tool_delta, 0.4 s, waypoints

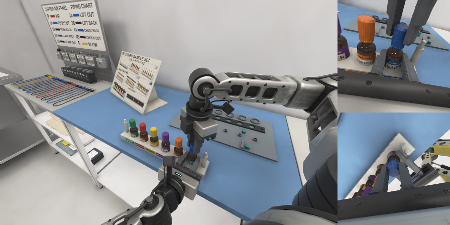R 79 326 302, 0 100 0, 41 0 -91, 23. L 78 379 299, 51 17 84, 86 0 -52, 31. Base. Camera 425, 0 55 84, 100 0 0

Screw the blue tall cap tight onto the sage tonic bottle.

R500500502500500502522 L500500500501500500510 B500500500
